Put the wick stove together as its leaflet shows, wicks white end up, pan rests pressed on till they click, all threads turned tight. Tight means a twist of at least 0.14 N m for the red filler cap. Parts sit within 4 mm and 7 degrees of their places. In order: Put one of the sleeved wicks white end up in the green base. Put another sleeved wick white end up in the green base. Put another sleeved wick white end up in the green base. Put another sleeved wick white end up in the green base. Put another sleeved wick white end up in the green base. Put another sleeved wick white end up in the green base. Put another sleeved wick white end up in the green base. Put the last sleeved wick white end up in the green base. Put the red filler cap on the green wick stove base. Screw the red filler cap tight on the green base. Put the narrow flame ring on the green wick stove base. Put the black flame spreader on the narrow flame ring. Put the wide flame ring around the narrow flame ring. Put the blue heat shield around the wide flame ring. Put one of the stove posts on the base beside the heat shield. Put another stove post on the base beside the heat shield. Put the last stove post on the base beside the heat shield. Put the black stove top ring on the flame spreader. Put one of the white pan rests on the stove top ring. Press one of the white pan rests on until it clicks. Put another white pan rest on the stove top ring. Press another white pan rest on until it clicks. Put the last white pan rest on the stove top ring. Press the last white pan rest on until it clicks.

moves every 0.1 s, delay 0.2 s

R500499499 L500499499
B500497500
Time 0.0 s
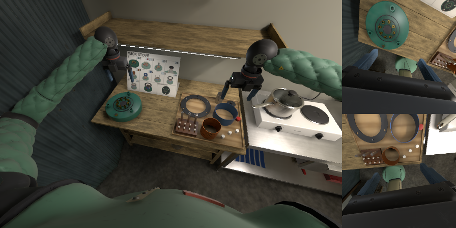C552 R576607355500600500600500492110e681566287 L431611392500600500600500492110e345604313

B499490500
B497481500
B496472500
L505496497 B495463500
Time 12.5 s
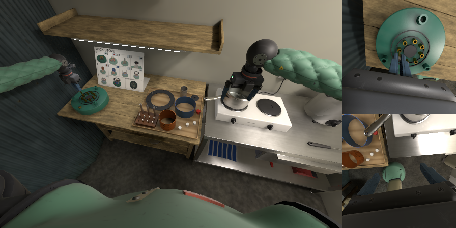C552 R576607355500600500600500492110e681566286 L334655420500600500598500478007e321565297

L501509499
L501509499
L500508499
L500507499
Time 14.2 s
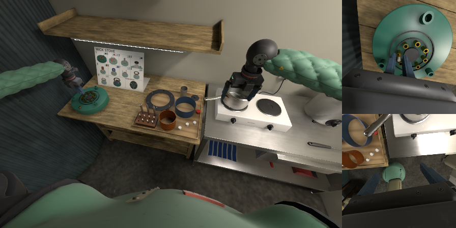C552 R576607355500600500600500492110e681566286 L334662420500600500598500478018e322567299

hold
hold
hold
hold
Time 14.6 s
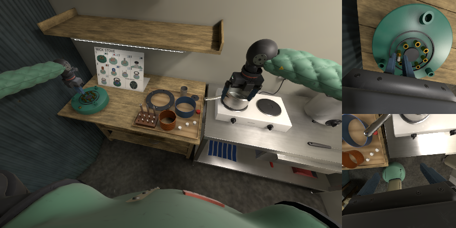C552 R576607355500600500600500492110e681566286 L334662420500600500598500478018e322567299

L501491499500500500503
L502483498
L507471496
L515464493e498489499
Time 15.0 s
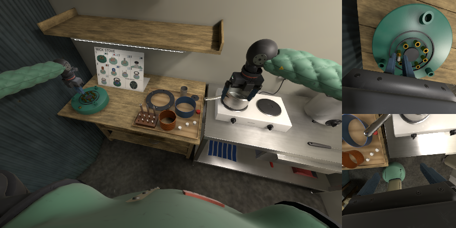C552 R576607355500600500600500492110e681566286 L334660420500600500598500478021e322566298

L528465488e497487497
L540473484
L547486481
L552497480
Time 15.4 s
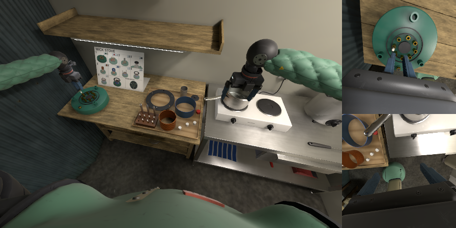C552 R576606355500600500600500492110e682566286 L343647416500600500598500478021e319561294

L551505480
L551509480
L550511480
L552511480e507507512
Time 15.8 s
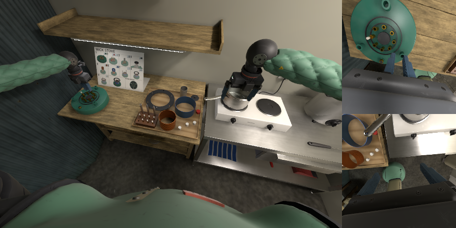C552 R576607355500600500600500492110e681566287 L367647407500600500598500478021e319562293

L550510480e509506516
L551510480
L550510480
L550511480
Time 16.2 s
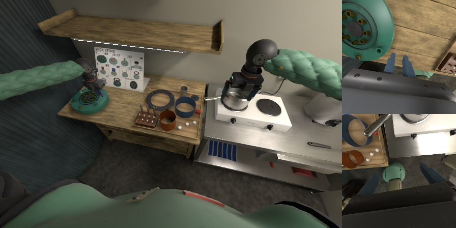C552 R576607355500600500600500492110e681566287 L386652400500600500598500478021e321565297

L550511480
L551510480e516512523
L552511480
L550511481
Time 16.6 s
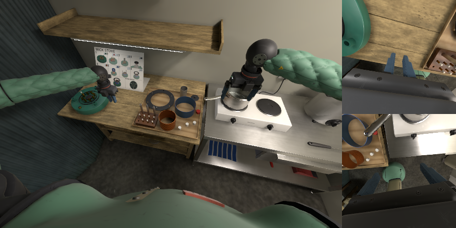C552 R576607355500600500600500492110e681566287 L408657392500600500598500478021e325569303

L550511480
L549510480
L547510481e523517525
L541509483e522514523
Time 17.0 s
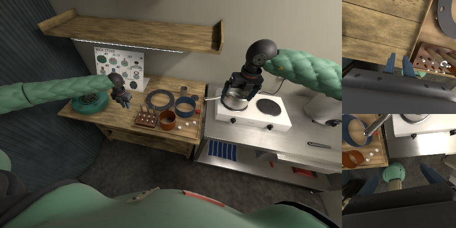C552 R575607355500600500600500492110e681566287 L432663383500600500598500478021e332576312

L529505488e517511517
L518503492e512508512
L508500496
hold
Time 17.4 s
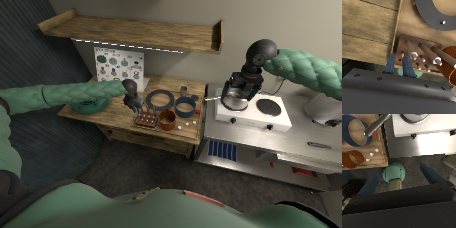C552 R575607355500600500600500492110e680566287 L445667378500600500598500478021e338580318

hold
hold
L500499499
hold
L499500499
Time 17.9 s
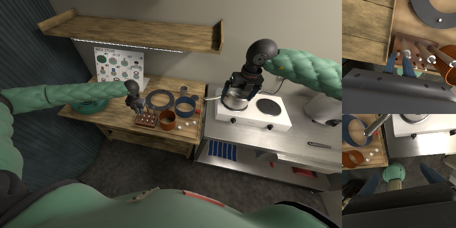C552 R575607355500600500600500492110e681566287 L446666378500600500598500478021e338580319

hold
hold
hold
L500505499
L499511499
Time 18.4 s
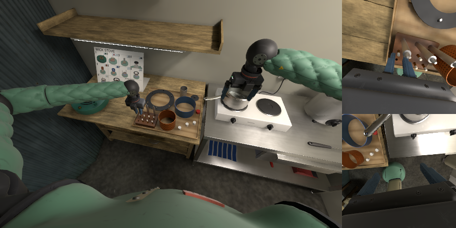C552 R575607355500600500600500492110e681566287 L445667378500600500598500478021e338580318

L499514499
L499513499
L500507499
L500502499
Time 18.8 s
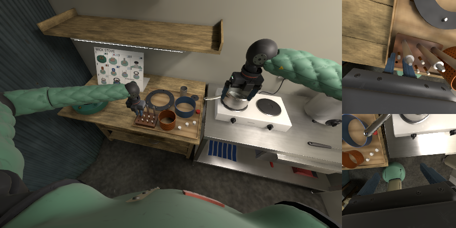C552 R575607355500600500600500492110e681566287 L445673378500600500598500478021e339583318

hold
L500499499500500500479
hold
hold
hold
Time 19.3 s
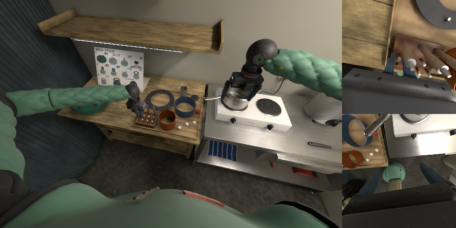C552 R575607355500600500600500492110e681566287 L445673378500600500598500478020e339583318

hold
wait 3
L500492499
L499483499
L498470499
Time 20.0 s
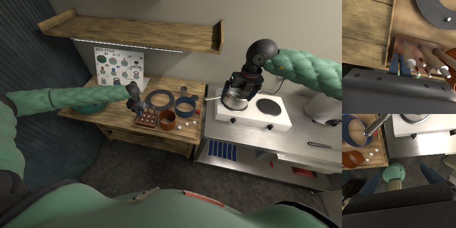C552 R575607355500600500600500492110e681566287 L445672378500600500598500478007e339583318

L494459501
L486453506e491479497
L476455510e489477494
L465460515e485478488
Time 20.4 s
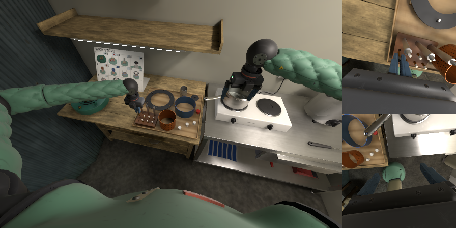C552 R575607355500600500600500492110e681566286 L443659379500600500598500478007e335576316

L458471517e486483486
L454480520e487488485
L450486523e488490485
L450491522e490491487
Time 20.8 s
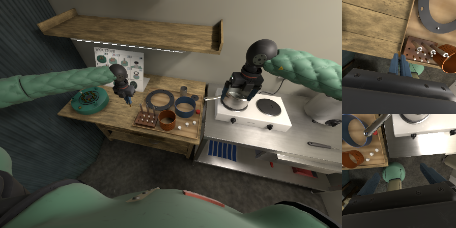C552 R575607355500600500600500492110e681566287 L425644387500600500598500478007e328568309

L451493521e492493489
L450494522e494496491
L450494522e496496494
L450493522e497495496
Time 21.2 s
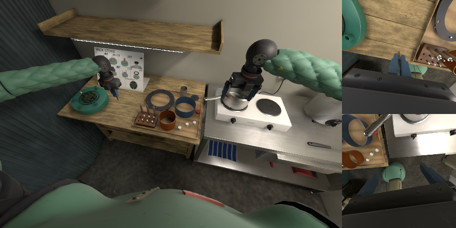C552 R576607355500600500600500492110e681566287 L406642396500600500598500478007e323564301

L451493522
L451493522
L450494522
L451493522
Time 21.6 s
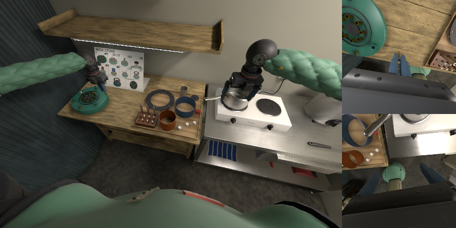C552 R576607355500600500600500492110e681566287 L384639406500600499598499478007e321561297

L452494521
L451495522e505500509
L450499522e507501513
L452507522e509503515
